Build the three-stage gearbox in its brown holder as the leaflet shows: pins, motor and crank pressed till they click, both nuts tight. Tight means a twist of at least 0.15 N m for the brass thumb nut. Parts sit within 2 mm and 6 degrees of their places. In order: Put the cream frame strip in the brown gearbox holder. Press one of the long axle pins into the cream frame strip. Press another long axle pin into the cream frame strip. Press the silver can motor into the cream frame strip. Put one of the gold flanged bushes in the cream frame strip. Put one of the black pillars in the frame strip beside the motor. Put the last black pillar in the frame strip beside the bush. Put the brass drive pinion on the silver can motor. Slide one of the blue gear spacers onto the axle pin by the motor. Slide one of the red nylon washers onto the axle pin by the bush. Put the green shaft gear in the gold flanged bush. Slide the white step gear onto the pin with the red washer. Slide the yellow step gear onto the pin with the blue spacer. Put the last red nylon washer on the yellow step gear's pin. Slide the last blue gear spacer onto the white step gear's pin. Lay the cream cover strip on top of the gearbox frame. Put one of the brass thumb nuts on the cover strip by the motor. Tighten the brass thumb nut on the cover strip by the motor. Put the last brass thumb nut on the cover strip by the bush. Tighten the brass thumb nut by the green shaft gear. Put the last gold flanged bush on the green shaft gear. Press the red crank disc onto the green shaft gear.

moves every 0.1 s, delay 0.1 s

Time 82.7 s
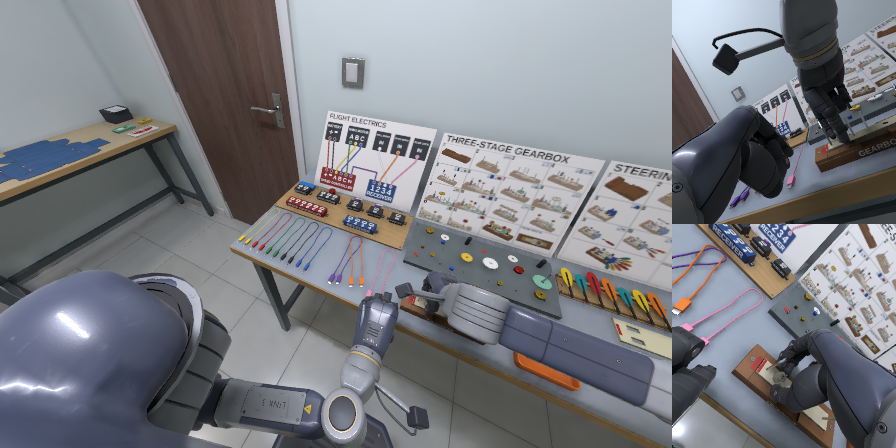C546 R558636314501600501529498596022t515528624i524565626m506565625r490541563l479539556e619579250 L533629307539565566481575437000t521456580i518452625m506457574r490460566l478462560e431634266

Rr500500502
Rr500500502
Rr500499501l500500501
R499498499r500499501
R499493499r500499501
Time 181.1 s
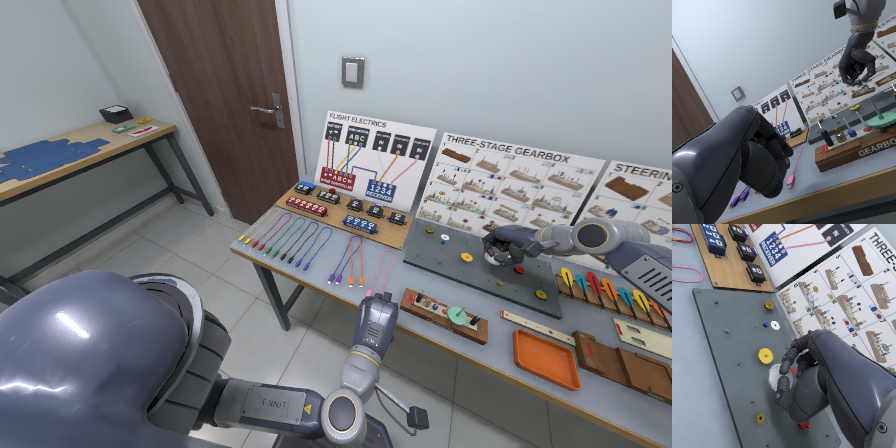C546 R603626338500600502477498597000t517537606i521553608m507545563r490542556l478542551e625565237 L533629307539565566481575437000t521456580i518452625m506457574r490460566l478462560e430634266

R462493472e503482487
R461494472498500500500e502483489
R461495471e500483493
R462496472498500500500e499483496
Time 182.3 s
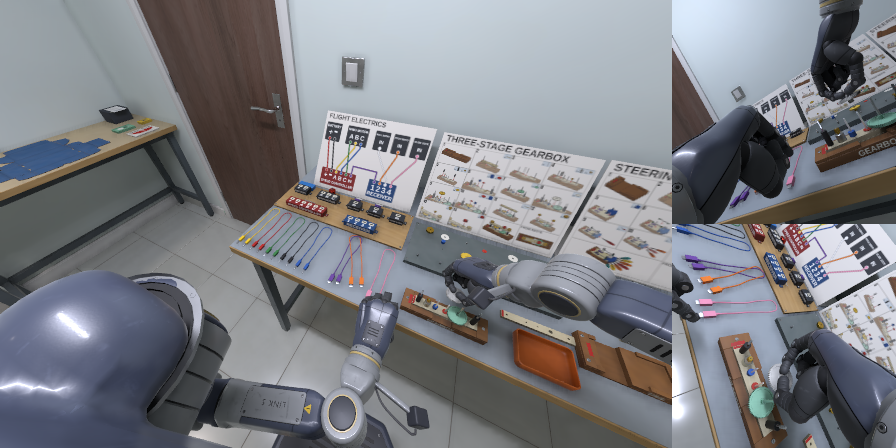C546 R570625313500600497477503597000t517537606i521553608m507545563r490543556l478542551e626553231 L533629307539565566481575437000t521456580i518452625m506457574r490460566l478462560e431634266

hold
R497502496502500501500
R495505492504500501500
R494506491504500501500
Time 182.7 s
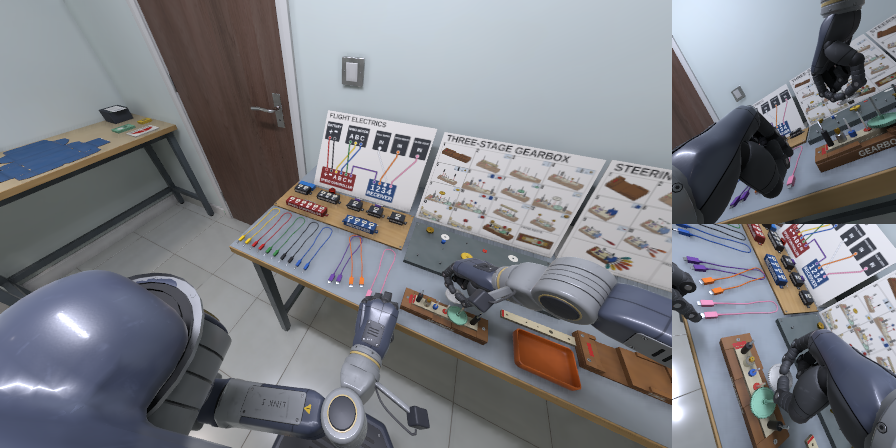C546 R569626312499600500476500597000t517537606i521553608m507545563r490543556l478542551e626554229 L533629307539565566481575437000t521456580i518452625m506457574r490460566l478462560e431634266

R494505493504500502500
R496503496
R498503498
R499502499
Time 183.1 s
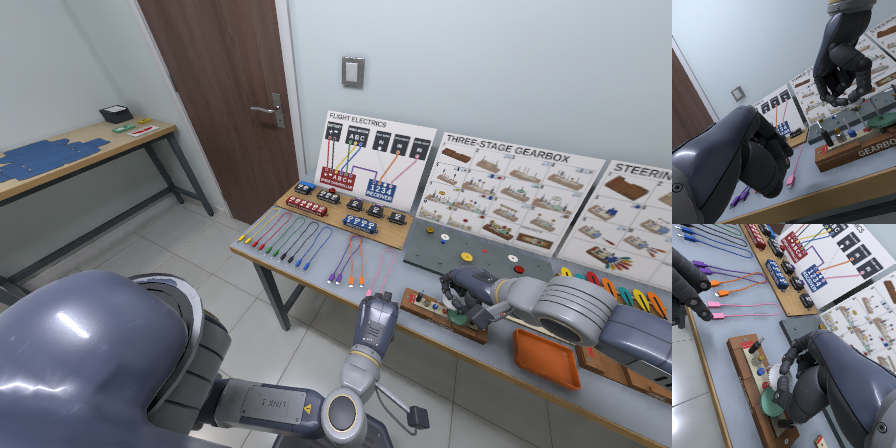C546 R567627310497600503476496597000t517537606i521553608m507545563r490543556l478542551e627558227 L533629307539565566481575437000t521456580i518452625m506457574r490460566l478462560e431634266

R499502499
R499502499
R499502499
hold
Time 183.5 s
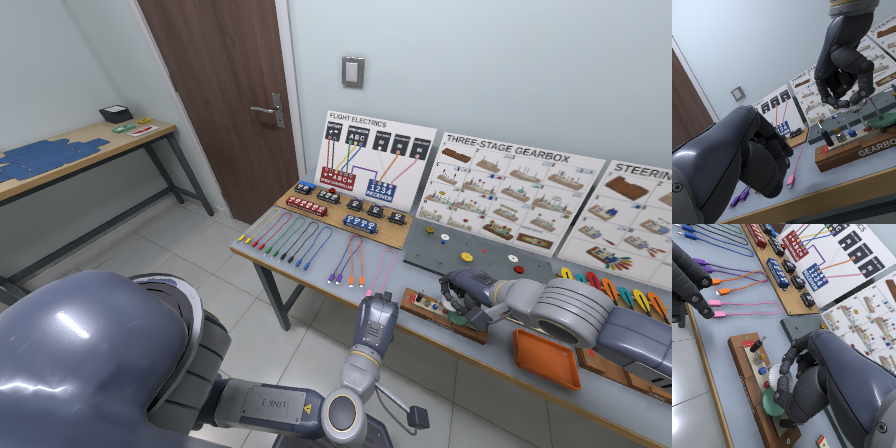C546 R567629310497600503477496597000t517537606i521553608m507545563r490543556l478542551e627559227 L533629307539565566481575437000t521456580i518452625m506457574r490460566l478462560e431634266

hold
Rt504509495i500491494
hold
R499500500
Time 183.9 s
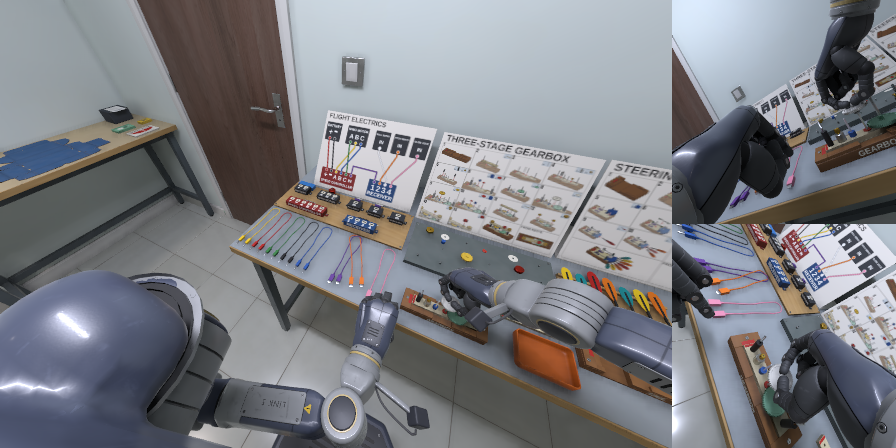C546 R567629310497600503477496597000t518537606i521552608m507545563r490543556l478542551e627559227 L533629307539565566481575437000t521456580i518452625m506457574r490460566l478462560e431634266

R499503500
R499507499
R499509499e500505502
R500509499e499504503
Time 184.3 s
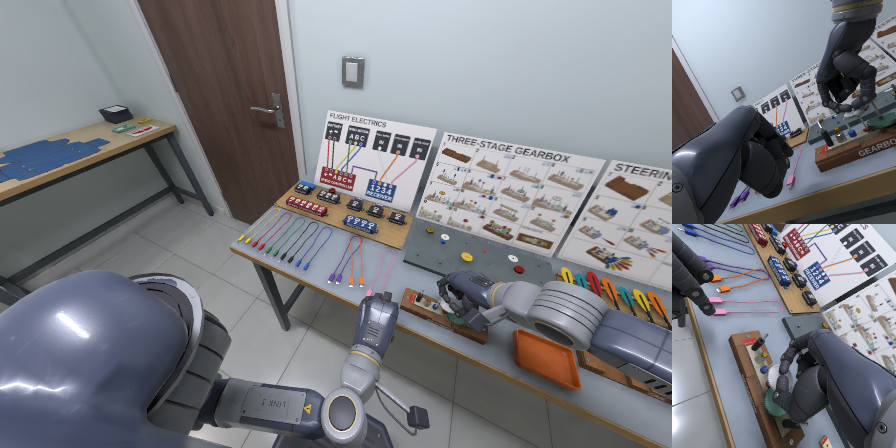C546 R567632310497600503477496597000t519537606i522552608m507545563r490543556l478542551e627561228 L533629307539565566481575437000t521456580i518452625m506457574r490460566l478462560e431634266

R499509499
R499508499
R499506499
R500504499
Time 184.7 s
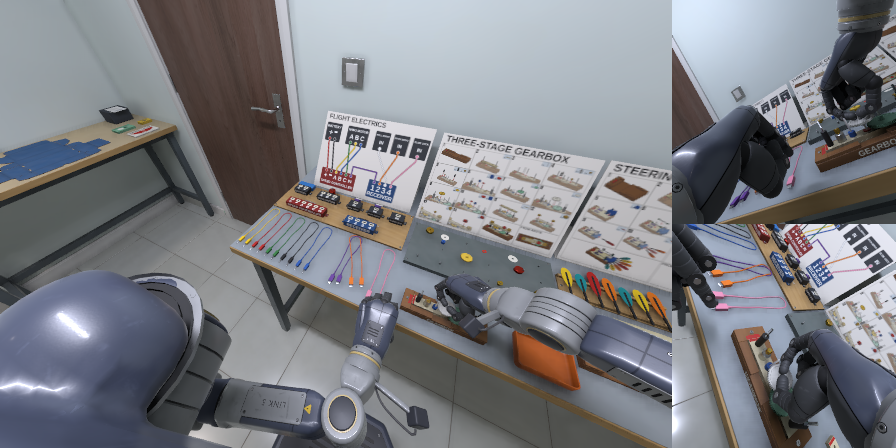C546 R567635310497600503476496597000t519537606i522552608m507545563r490543556l478542551e627564228 L533629307539565566481575437000t521456580i518452625m506457574r490460566l478462560e431634266

R500502499
R499502499
hold
hold
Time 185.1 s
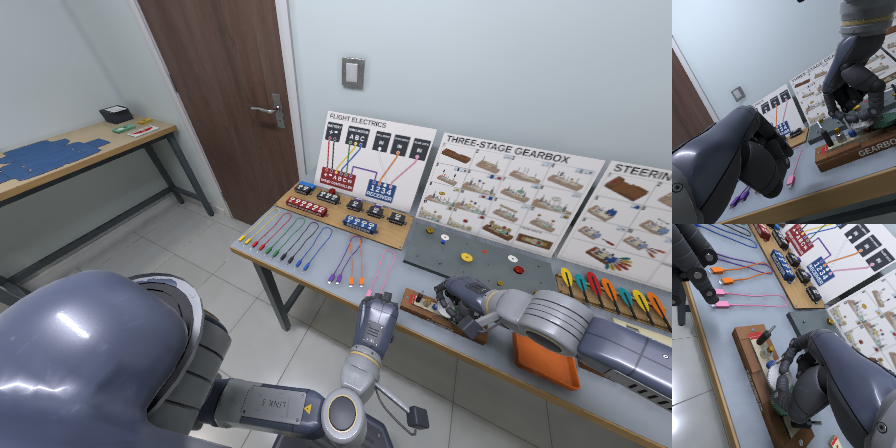C546 R568636310497600503477496597000t519537606i522552608m507545563r490543556l478542551e627564228 L533629307539565566481575437000t521456580i518452625m506457574r490460566l478462560e431634266

hold
Rt502508496i499491494
Rt501503499i499496498
Rt500499500i500501500
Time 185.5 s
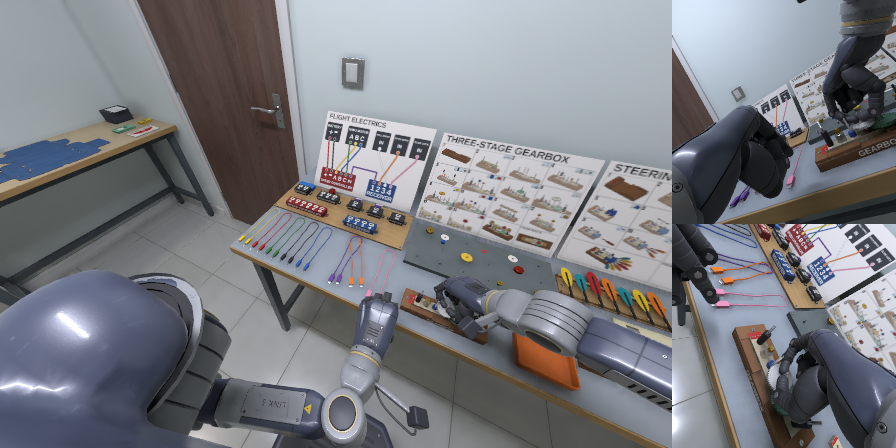C546 R568636310497600503477496597000t519536606i522552608m507545563r490543556l478542551e627564228 L533629307539565566481575437000t521456580i518452625m506457574r490460566l478462560e431634266

Rt500498500i500502500
Rt500496500i501504500
Rt500495500i501507500m500500501r500500501l500500501
Rt500495500i499509500m500499505r500498503
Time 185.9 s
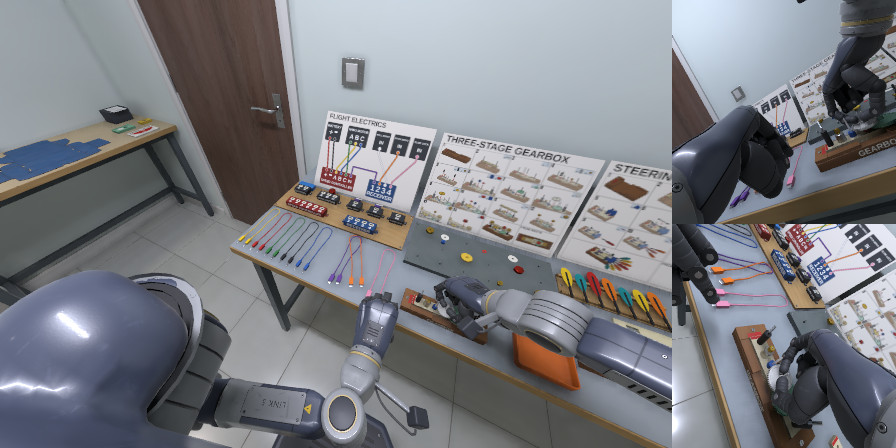C546 R567636310497600503476496597002t518533606i522556608m507545563r490543556l478542551e627564228 L533629307539565566481575437000t521456580i518452625m506457574r490460566l478462560e431634266

Rt499498500i497507500m500498507r500497504l501498505
Rm500498508r500499503l500499503
Rm500500506r500499507l501497504
Ri499500499m500501504l501498503
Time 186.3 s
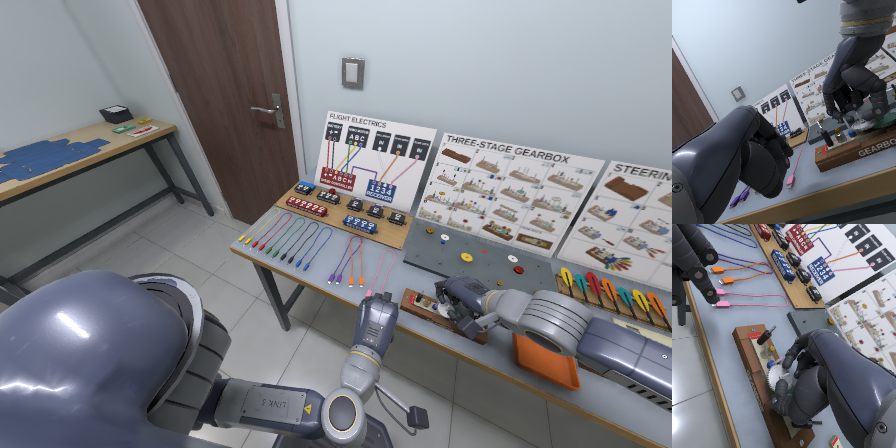C546 R567636310497600503476496597007t518531606i519563608m507542572r490541561l478540555e627565228 L533629307539565566481575437000t521456580i518452625m506457574r490460566l478462560e431634266

Rl501499504
Ri499500500
Rm500500501
R500499500
R500493500
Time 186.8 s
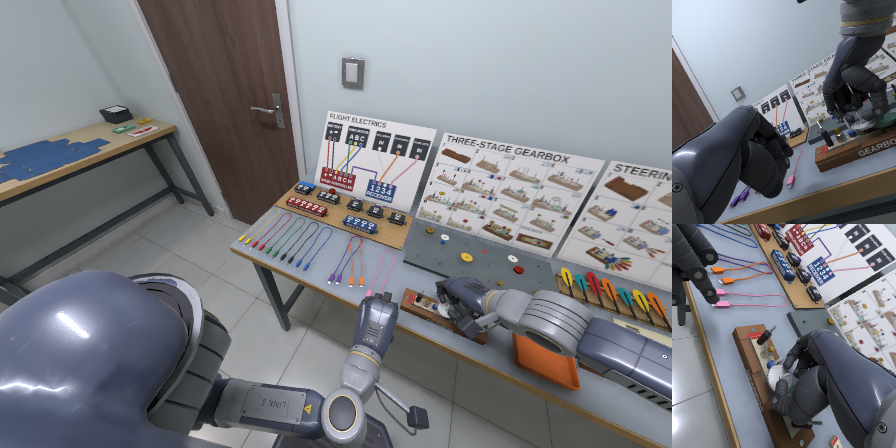C546 R568636310497600503476496597007t518531606i518563608m507544574r490540566l479539559e627564228 L533629307539565566481575437000t521456580i518452625m506457574r490460566l478462560e431634266

R499486499
R499479499
R499475500
R502478503500499500500e497480501
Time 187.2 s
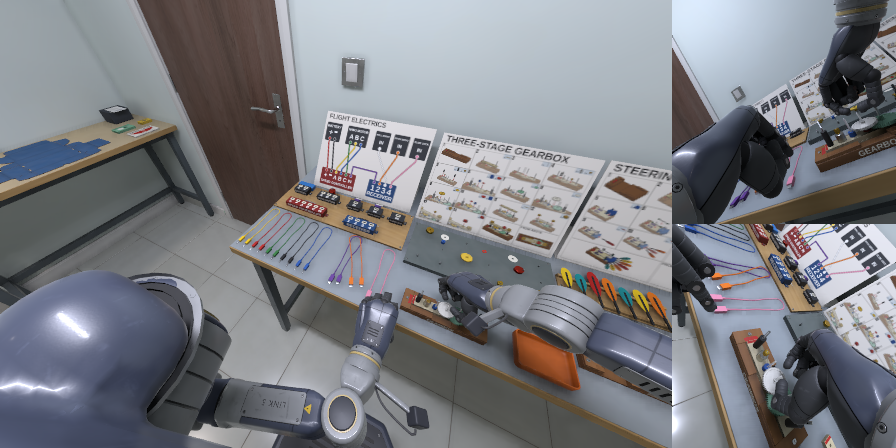C546 R568630310497600503477496597007t518531606i518563608m507543574r490540566l479539559e627558227 L533629307539565566481575437000t521456580i518452625m506457574r490460566l478462560e431634266

R505486508500497500500e498483502
R510493515500495500500
R515499521500492500500
R520502528500490500500
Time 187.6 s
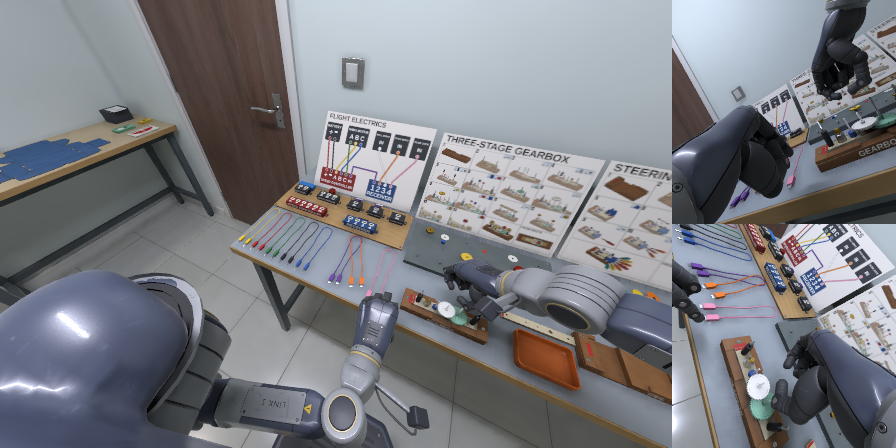C546 R571625315497600503471497596007t518531606i518563608m507543574r490540566l479539559e627554229 L533629307539565566481575437000t521456580i518452625m506457574r490460566l478462560e431634266

R525503533501488499500
R528504537501486499500
R529504539501486499500
R528503539500486499500e491525530
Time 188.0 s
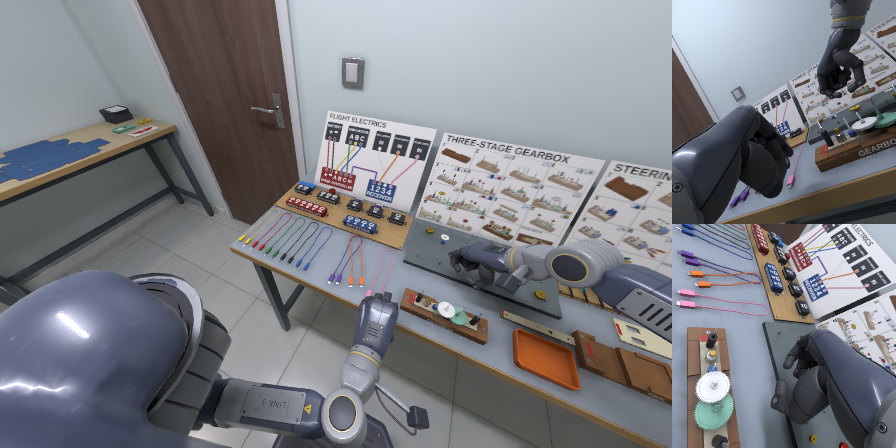C546 R582626330497600503454496589007t518531606i518563608m507543574r490540566l479539559e625566237 L533629307539565566481575437000t521456580i518452625m506457574r490460566l478462560e431634266

R527503538500486499500e487519534
R524503533501488499500e485517534
R520503527501490499500e485510529
R516505520501492499500
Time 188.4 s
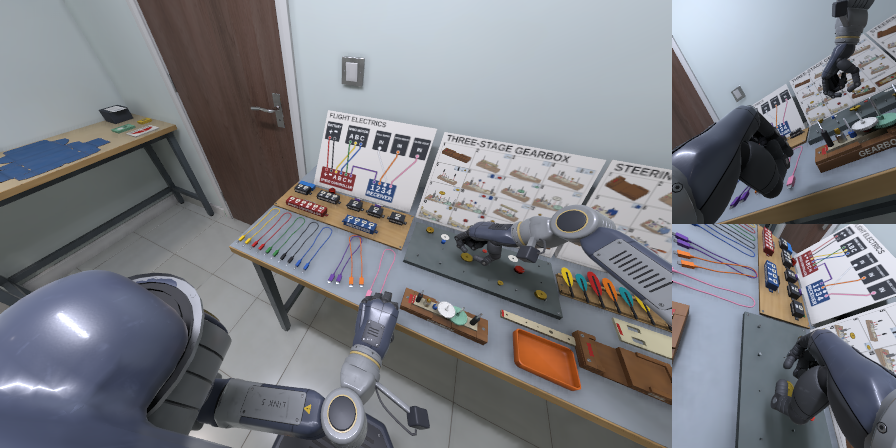C546 R593628345497600502438497578007t518531606i518563608m507543574r490540566l479539559e619573251 L533629307539565566481575437000t521456580i518452625m506457574r490460566l478462560e431634265

R512507516501494499500
R507511510501496499500
R504515505500498499500
R502510502
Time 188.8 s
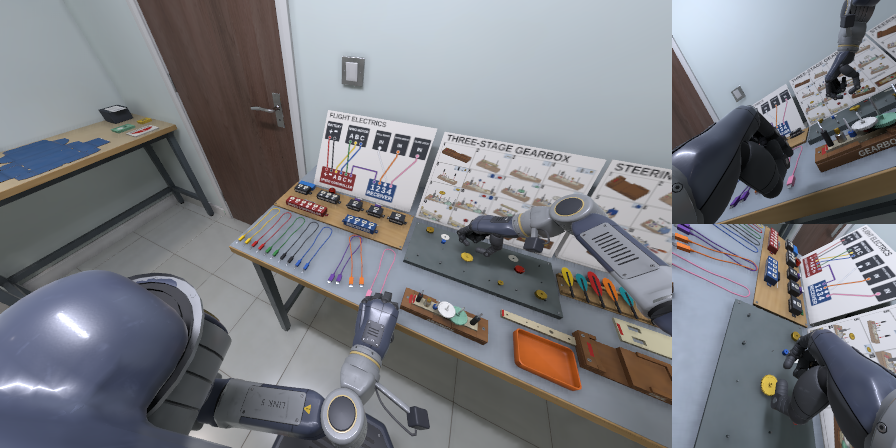C546 R598632352497600502431496573007t518531606i518563608m507543574r490540566l479539559e615576258 L533629307539565566481575437000t521456580i518452625m506457574r490460566l478462560e431634265

R500504500
hold
hold
R500505499
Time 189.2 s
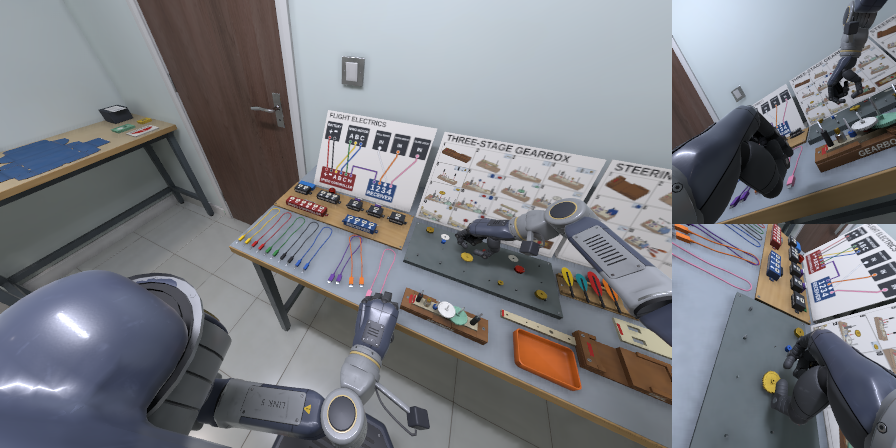C546 R598634352498600502431497573007t518531606i518563608m507543574r490540566l479539559e614577258 L533629307539565566481575437000t521456580i518452625m506457574r490460566l478462560e431634265

R500511499
R499512499
R499510499
R499507499
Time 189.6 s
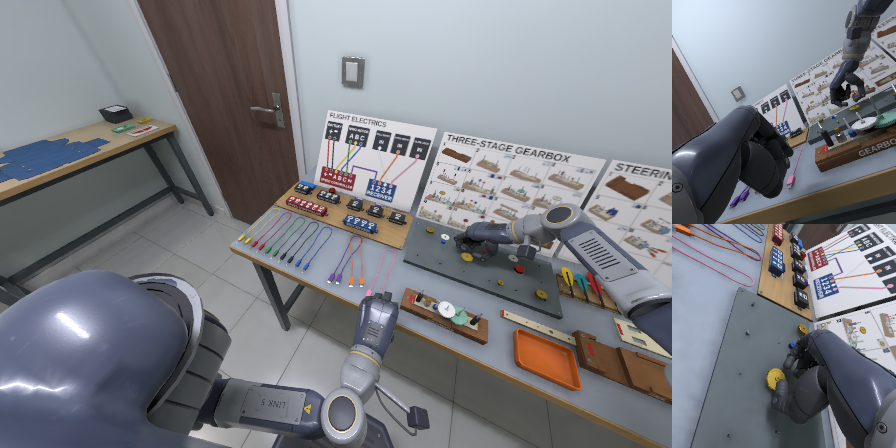C546 R599638352498600502431497573007t518531606i518563608m507543574r490540566l479539559e614580258 L533629307539565566481575437000t521456580i518452625m506457574r490460566l478462560e431634265

R499504499
hold
R500500499
hold
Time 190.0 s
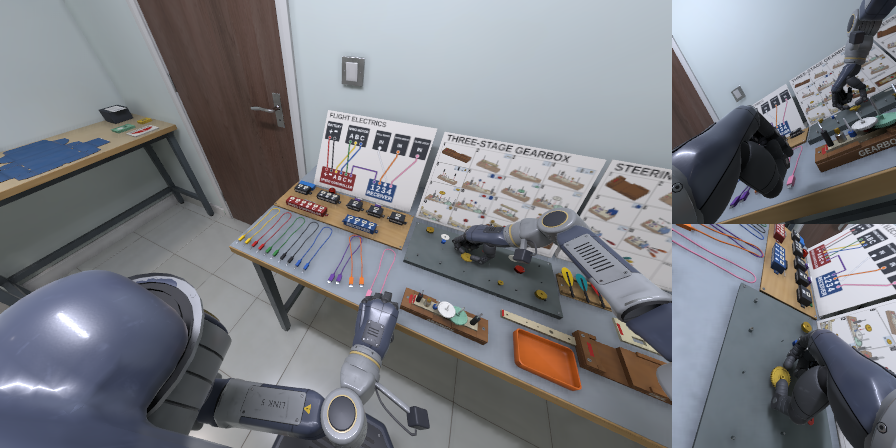C546 R599640352498600502431497573007t518531606i518563608m507543574r490540566l479539559e613580258 L533629307539565566481575437000t521456580i518452625m506457574r490460566l478462560e431634265

hold
Rt500504500i500495500
Rt500505500
Ri501495500
Ri501494500
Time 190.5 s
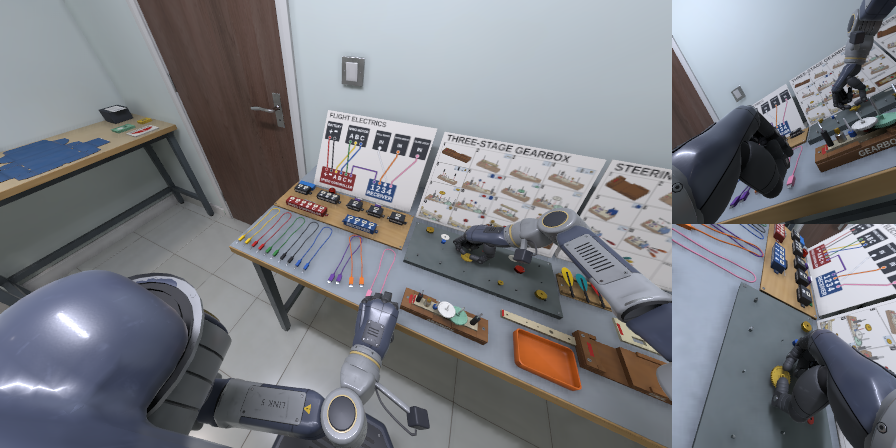C546 R599640352498600502431497573001t518535606i518559608m507543574r490540566l479539559e613580258 L533629307539565566481575437000t521456580i518452625m506457574r490460566l478462560e431634265

Ri501495500
Rt500501500i500495500
Rt500502500i500496499
Rt500503500
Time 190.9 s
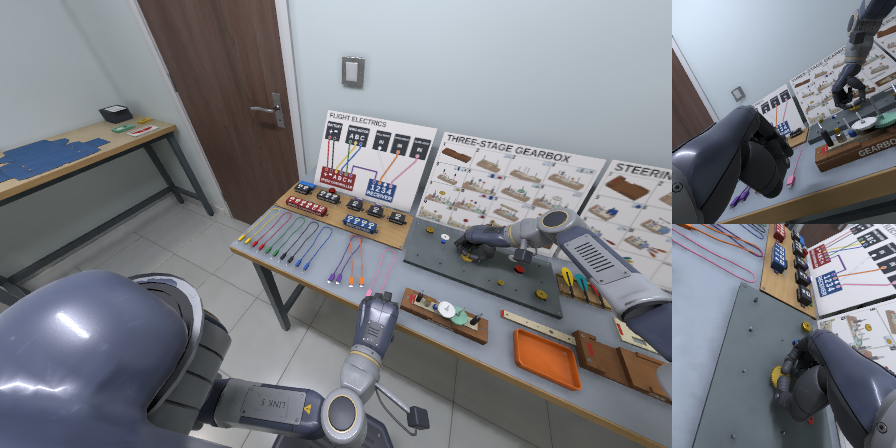C546 R599640352498600502431497573000t518537607i519553608m507543574r490540566l479539559e613580258 L533629307539565566481575437000t521456580i518452625m506457574r490460566l478462560e431634265

Rt500499499i500499499
Rt501502498i501496498m500500499r500500499l500500499
Rt501503497i501495497m500500497r500500497l501500497
hold
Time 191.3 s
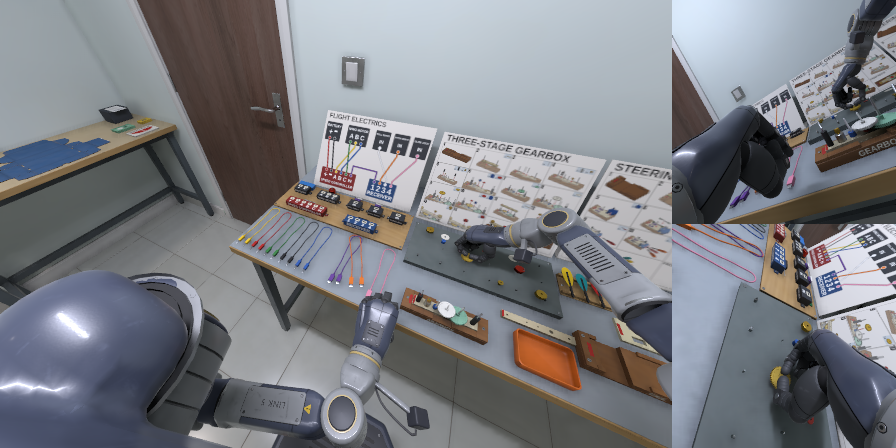C546 R599640352498600502431497573000t518536606i519553608m507543573r490540565l479539558e613580258 L533629307539565566481575437000t521456580i518452625m506457574r490460566l478462560e431634265

Rt500505498m500500497r500500497
Rm500500497r500500497l501501497
Rm500500497
Rt500506497i501494497m500500497r500500497
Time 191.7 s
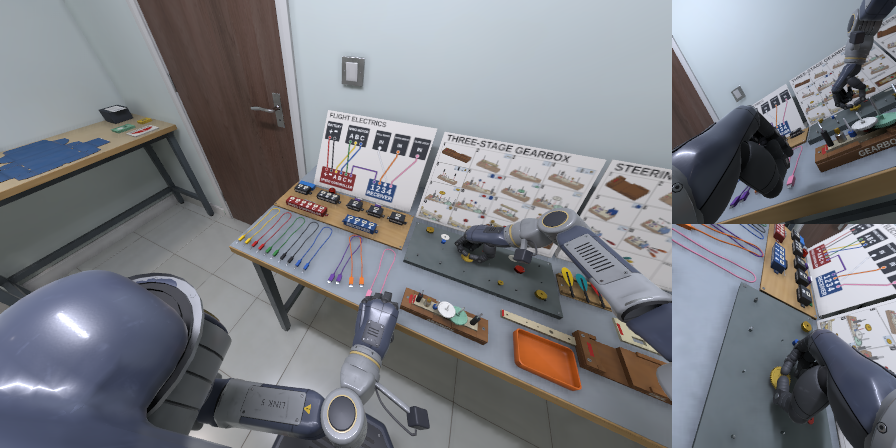C546 R599640352498600502431497573000t518536606i519553608m507544569r490540561l479540555e613580258 L533629307539565566481575437000t521456580i518452625m506457574r490460566l478462560e431634265

R499495499t501509495i502492495m500500497r500501497l500500498
R499491499m500500497l500500498
R499489500i501491494m500500497r500501497
R499489499m500500497l500501499e501492501
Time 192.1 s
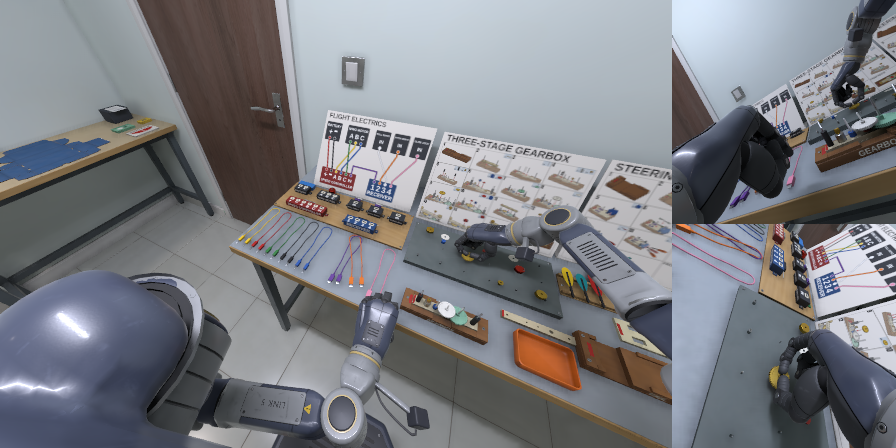C546 R599637352498600502431497573000t518537606i523552608m507544566r490541558l479540552e614579258 L533629307539565566481575437000t521456580i518452625m506457574r490460566l478462560e431634265

R499485499500502500500t501508496i498493495m500501498r500501498l500501499e503489498
R499481499500506500500t501505498i497495497m500501498e505490496
R497480498500508501500t501504498i497496497r500502499l500501499e507488492
R496481495500510501500m500501500l500501500e509487489
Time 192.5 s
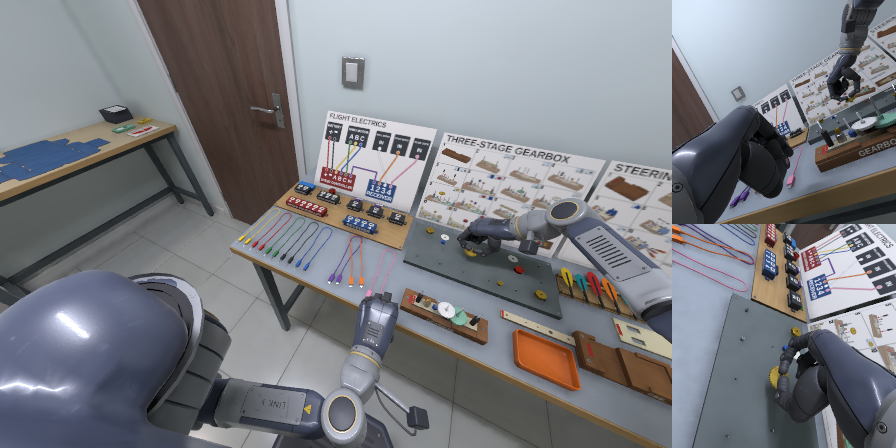C546 R598631352498600503437496577000t517536606i519552608m507545563r490542556l478541551e616574256 L533629307539565566481575437000t521456580i518452625m506457574r490460566l478462560e431634265

R492485490499511500500i501496498m500500501r499501500
R487489486499511500500t501505498
R482493480500513500500t501506497i501495497
R479495476500516500500i500494497
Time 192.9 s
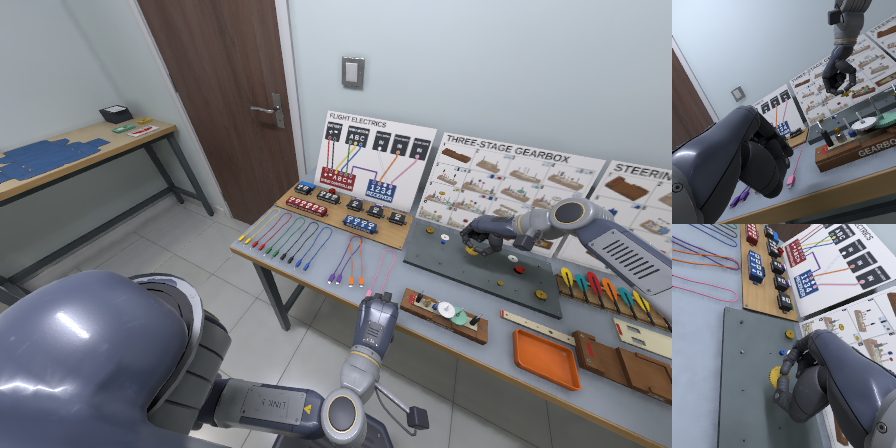C546 R593626346498600502452497587000t518536606i520552608m507545564r490543556l478542551e621569247 L533629307539565566481575437000t521456580i518452625m506457574r490460566l478462560e431634265

R477495474499517501500t501507496i500493496m500500499e508471481
R476494473499517501500t501508496e504462485
R475495473499517501500t502509495i502492495e500463490
R475496473499517501500i502491494r500500499e497465493
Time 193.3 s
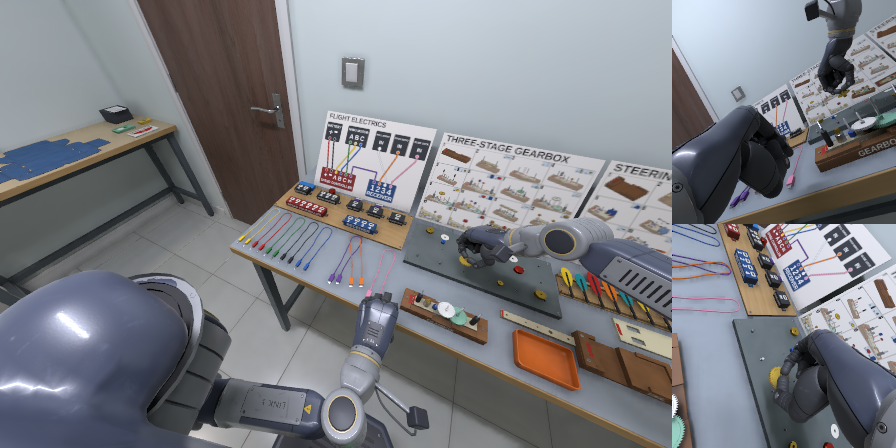C546 R584624335498600502475498597000t518536606i519552609m507545563r490543557l478542551e624554240 L533629307539565566481575437000t521456580i518452625m506457574r490460566l478462560e431634266

R476495474499517501500e498480495
R476496474498518501500l500500499e499493498
R476497474499518501500e499495500
R476498474499517501500e497495505
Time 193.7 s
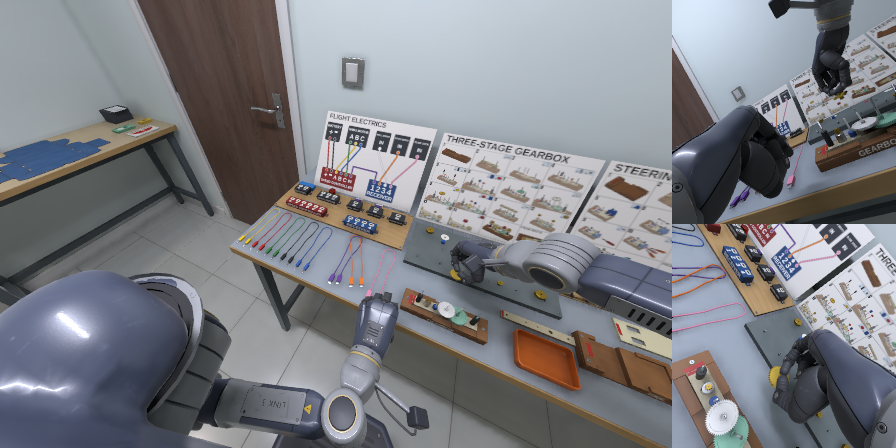C546 R574623323497600501501499600000t518536606i520552609m507545563r490543556l478542551e623547239 L533629307539565566481575437000t521456580i518452625m506457574r490460566l478462560e431634266

R478499476499516500500
R481501480499513500500
R487505486500508500500
R492507491500503500500
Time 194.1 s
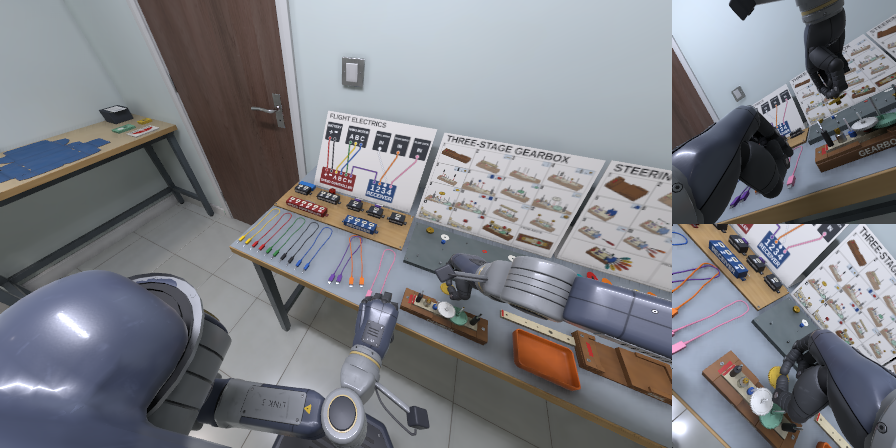C546 R566623315497600501519499598000t519536606i520552609m507545563r490543556l478542551e622548242 L533629307539565566481575437000t521456580i518452625m506457574r490460566l478462560e431634266

R496505495
R498502498
hold
hold
R497503497502500501500
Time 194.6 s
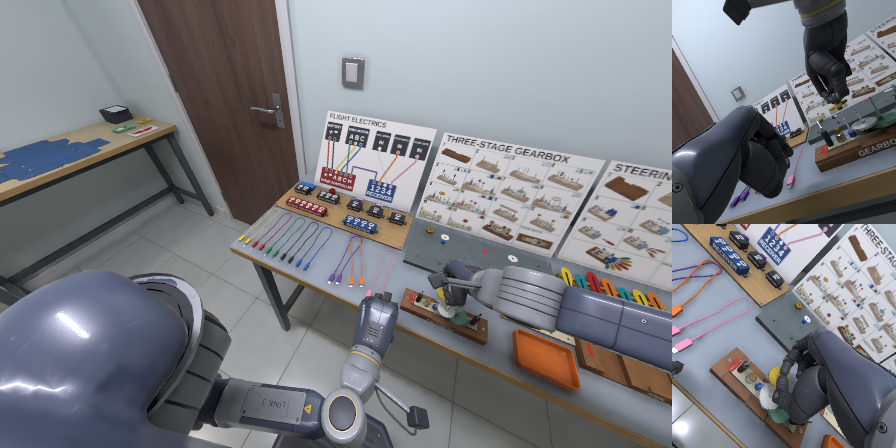C546 R565625314497600501520500598000t519536606i520552609m507545563r490543556l478542551e622550243 L533629307539565566481575437000t521456580i518452625m506457574r490460566l478462560e431634266

R495506495504500503500
R495506495504500503500e503509495
R496505496503500502500
R498503498
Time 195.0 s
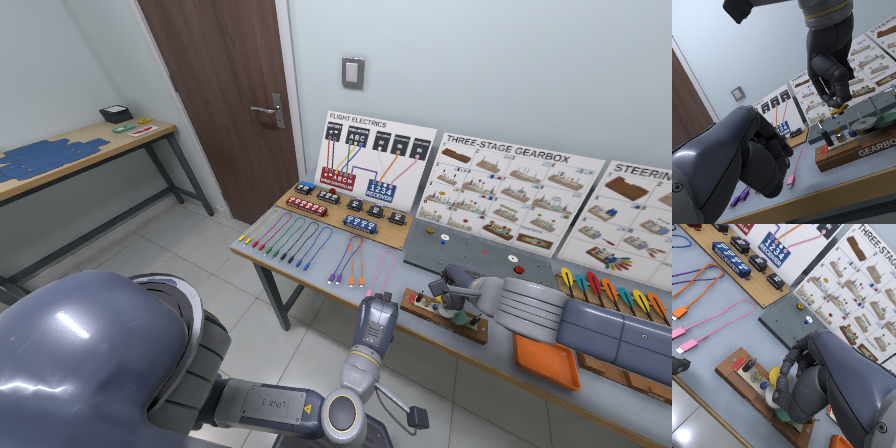C546 R563627313494600505520496598000t519536606i520552609m507545563r490543556l478542551e623553241 L533629307539565566481575437000t521456580i518452625m506457574r490460566l478462560e431634266

R499502499
R500502499
R500502499
hold
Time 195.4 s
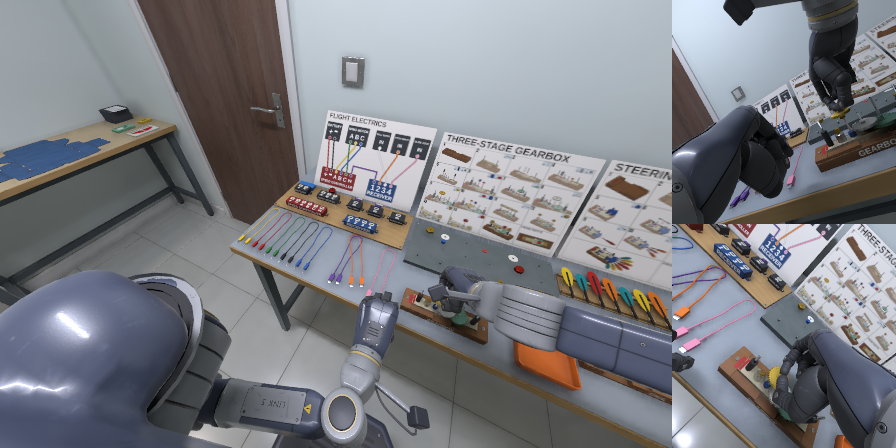C546 R563628312493600506520495598000t519536606i520552609m507545563r490543556l478542551e624554241 L533629307539565566481575437000t521456580i518452625m506457574r490460566l478462560e431634266

hold
R499500499
hold
R499499499
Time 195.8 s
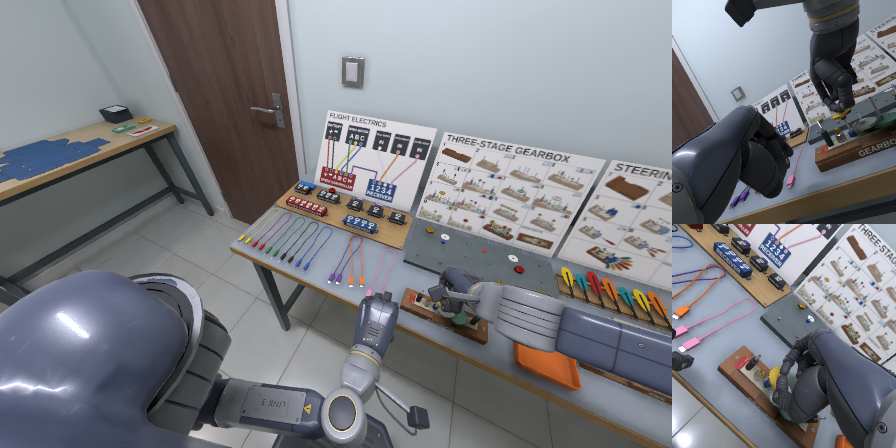C546 R563628312493600506520495598000t519536607i520552609m507545563r490543556l478542551e624554241 L533629307539565566481575437000t521456580i518452625m506457574r490460566l478462560e431634266

R500495500
R502490501501500501500
R505489502
R507491503501500502500
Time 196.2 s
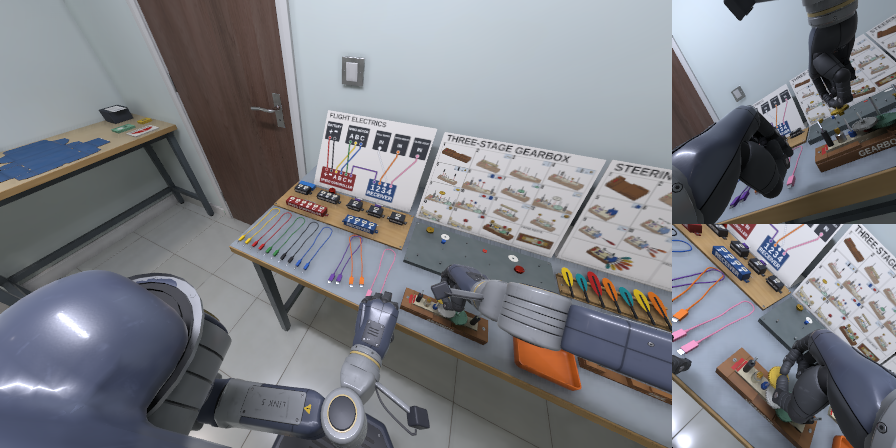C546 R564625313492599507520495598000t519536606i520552609m507545563r490543556l478542551e624552239 L533629307539565566481575437000t521456580i518452625m506457574r490460566l478462560e431634266

R505495503
R502498501501500501500
hold
hold
